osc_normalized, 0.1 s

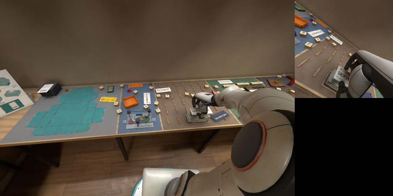R 501 -152 858, 1 0 -100, 99 11 1, 30, tips 23 31 157, 23 101 158, 9 64 90, -14 61 80, -31 59 72. Base. Camera 23 159 1433, 72 2 -69, 3 -100 0

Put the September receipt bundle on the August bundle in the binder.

[0.002, 0.000, -0.017, 0.000, 0.000, 0.000, 0.78, 0.000, 0.000, 0.000, 0.000, 0.007, 0.009, 0.000, 0.000, -0.006, 0.000, 0.000, 0.000, 0.000, 0.000, 0.000, 0.000, 0.000, 0.000]
